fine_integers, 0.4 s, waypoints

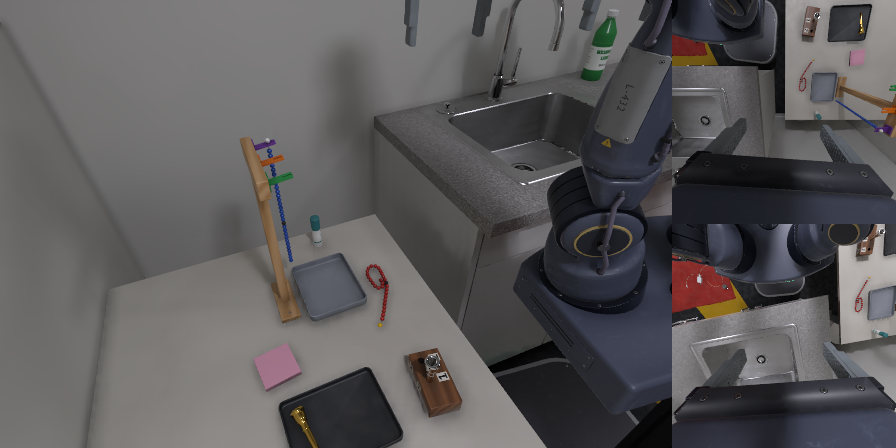R 307 25 538, 0 0 -100, 0 100 0, 110. L 314 343 552, 4 0 -100, -2 100 0, 106. Camera -294 658 717, 76 -14 -64, -23 -97 -7
30744,2485,53843,14,-31415,13,11000,31356,34295,55198,-361,31011,41,10608

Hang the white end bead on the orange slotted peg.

30744,2510,53835,11,-31423,8,11000,32918,45029,51144,-2382,28916,381,6452
